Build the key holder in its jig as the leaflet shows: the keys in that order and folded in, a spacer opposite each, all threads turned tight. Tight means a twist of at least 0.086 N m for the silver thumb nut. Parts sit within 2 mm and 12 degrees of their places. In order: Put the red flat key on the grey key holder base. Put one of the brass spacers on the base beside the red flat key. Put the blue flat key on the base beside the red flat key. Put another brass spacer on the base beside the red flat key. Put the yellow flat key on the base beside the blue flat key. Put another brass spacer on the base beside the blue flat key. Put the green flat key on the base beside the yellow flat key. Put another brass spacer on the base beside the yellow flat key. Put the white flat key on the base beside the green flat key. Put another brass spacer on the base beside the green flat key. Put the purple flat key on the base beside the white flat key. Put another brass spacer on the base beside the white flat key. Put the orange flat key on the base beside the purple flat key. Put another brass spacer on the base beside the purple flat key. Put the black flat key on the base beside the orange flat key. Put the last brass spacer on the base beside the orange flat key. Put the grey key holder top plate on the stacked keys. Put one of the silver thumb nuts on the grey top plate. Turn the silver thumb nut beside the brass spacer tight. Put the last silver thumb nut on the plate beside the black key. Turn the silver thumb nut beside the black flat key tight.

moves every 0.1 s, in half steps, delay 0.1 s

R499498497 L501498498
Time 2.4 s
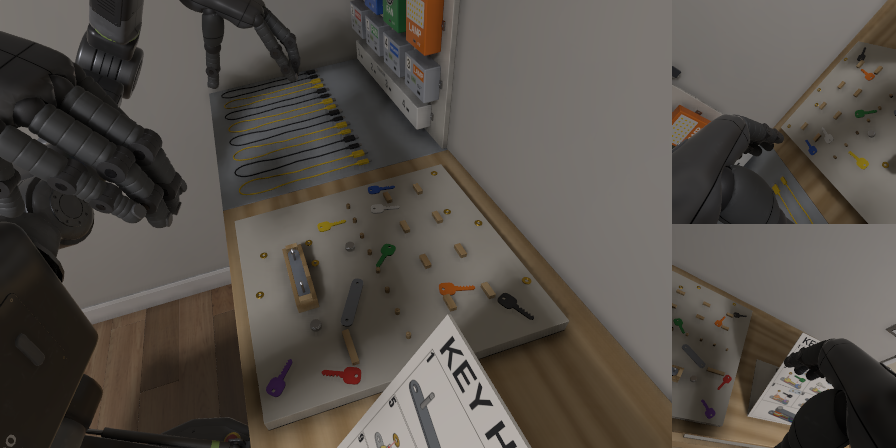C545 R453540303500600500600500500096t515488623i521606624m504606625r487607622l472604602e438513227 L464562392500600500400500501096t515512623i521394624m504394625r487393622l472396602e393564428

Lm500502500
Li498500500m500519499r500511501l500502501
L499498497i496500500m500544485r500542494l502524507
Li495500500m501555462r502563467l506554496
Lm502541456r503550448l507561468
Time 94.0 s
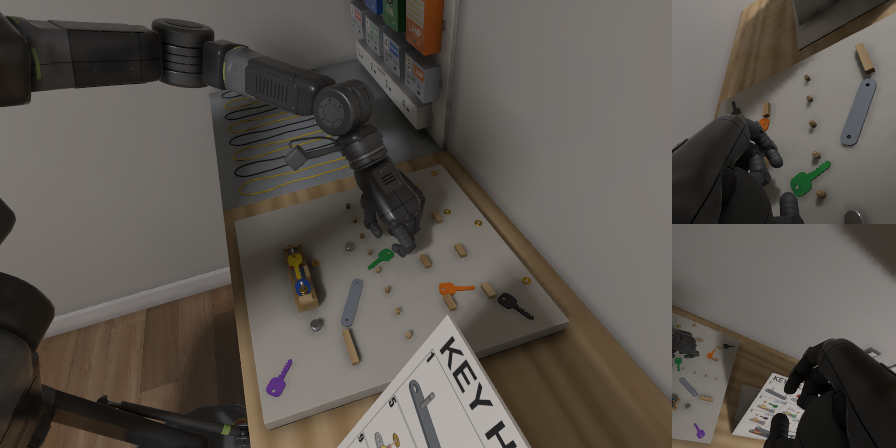C545 R457493312500600499600500500011t518529606i517565608m506544574r490540566l479539560e443472239 L508622358500600500441500581015t517474607i517432608m506457574r490459566l479461560e431560418

hold
hold
L499502497
L499506497
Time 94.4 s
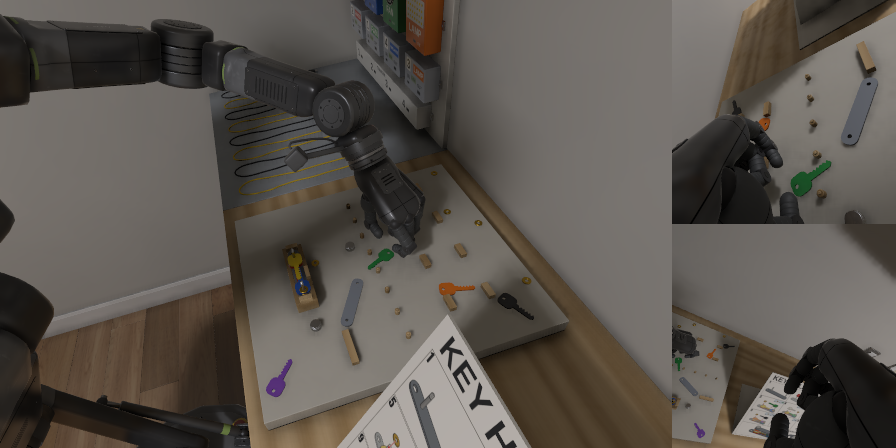C545 R457493312500600499600500500011t518529606i517565608m506544574r490540566l479539560e443472239 L508621358500600500441500581015t517474607i517432608m506457574r490459566l479461560e431560418

L499510497500502500500
L499510497
L499510497500502500500
L497510497
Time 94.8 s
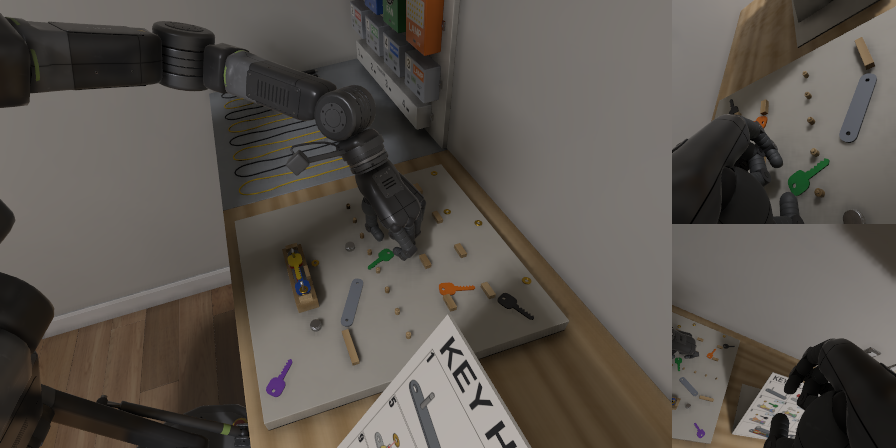C545 R457493312500600499600500500011t518529606i517565608m506544574r490540566l479539560e443472239 L509623358500600500442500581015t517474607i517432608m506457574r490459566l479461560e431561418

L497510497
L499510497e503498499
L498510499
L499508497
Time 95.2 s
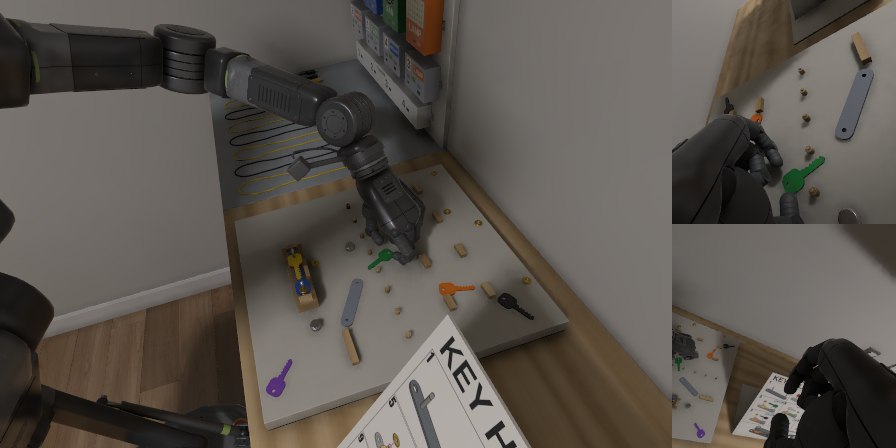C545 R457493312500600499600500500011t518529606i517565608m506544574r490540566l479539560e443472239 L508626358500600500442500582015t517474607i517432608m506457574r490459566l479461560e431562417

L497508497
L499506497
hold
L498496499
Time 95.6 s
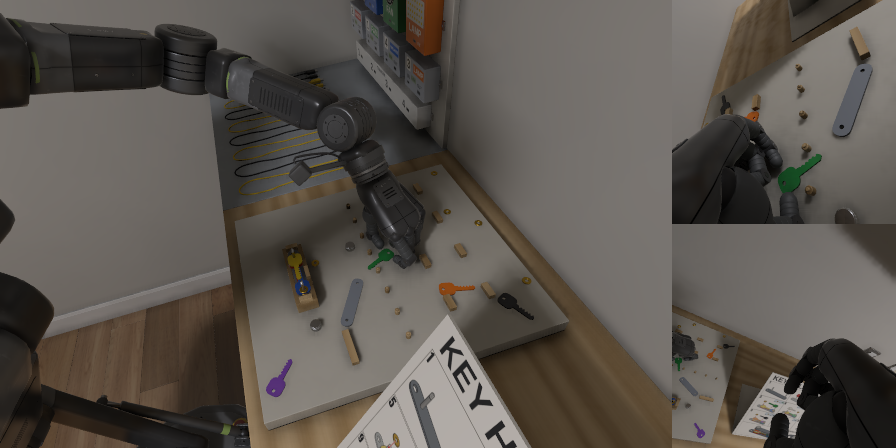C545 R457493312500600499600500500011t518529606i517565608m506544574r490540566l479539560e443472239 L509628358500600500442500582014t517474607i517432608m506457574r490459566l479461560e432562417

hold
hold
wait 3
Lt500496500i500504500
Lt501495500i501505500
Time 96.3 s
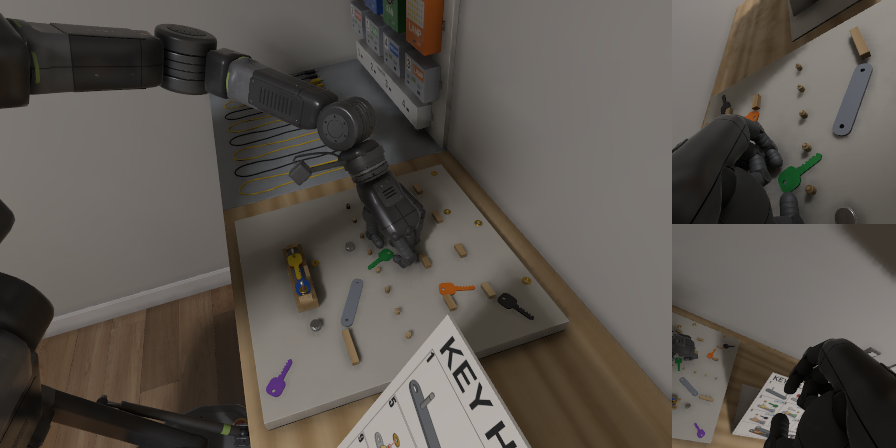C545 R457493313500600499600500500011t518529606i517565608m506544574r490540566l479539560e443472239 L508627358500600500442500582015t517474607i517432608m506457574r490459566l479461560e431562417

Li501505500
Lt500498500i501506500
Li501505500
Lt500501499i500501499
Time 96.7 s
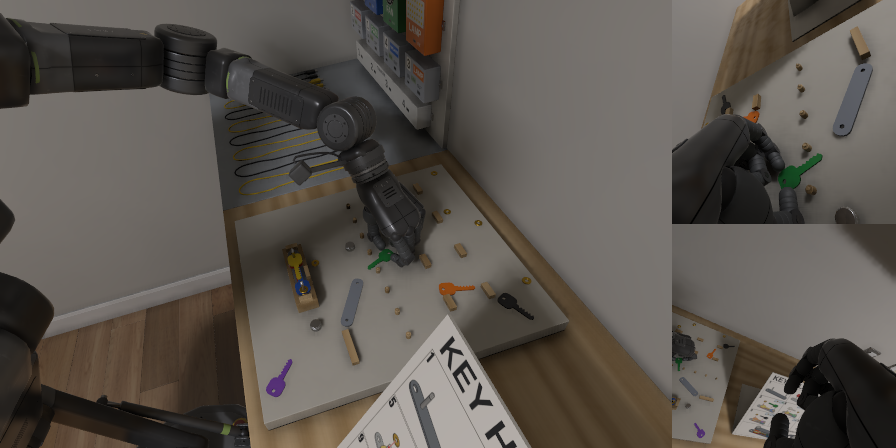C545 R457493312500600499600500500011t518529606i517565608m506544574r490540566l479539560e443472239 L509627358500600500442500582007t518469607i518437608m506457574r490459566l479461560e431562417

Lt500500498i500502498m500500499r500500499
L498500499t500497497i500504497m500500497r500500497l500500498
Lt501495498i501505498l501500497
L499502497m501500497r500500497
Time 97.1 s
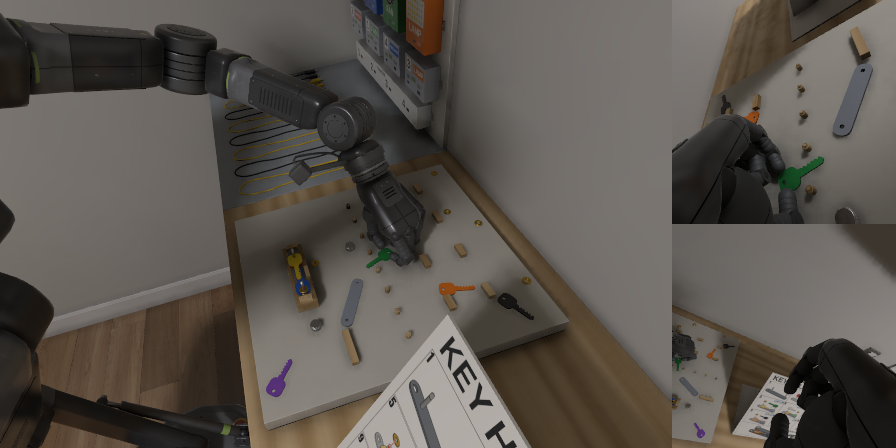C545 R457493312500600499600500500011t518529606i517565608m506544574r490540566l479539560e443472239 L509628358500600500442500582008t518470606i518438608m506457572r490459564l479461558e431562417

Lt500495498i501507498m501500497r500500497l501499497
L497502497i501507497m500500497
Lm500500497r500500497l500500498
Lm500500497r500499497l500500498
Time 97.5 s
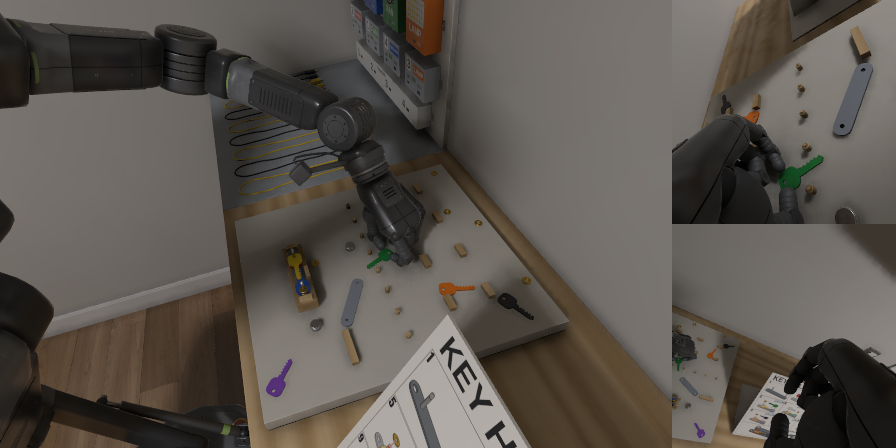C545 R457493312500600499600500500011t518529606i517565608m506544574r490540566l479539560e443472239 L509628358500600500442500582007t518470607i518438608m506457569r490460561l479460555e431562417

hold
Lm500500497r500499497l500499498
hold
L499498497
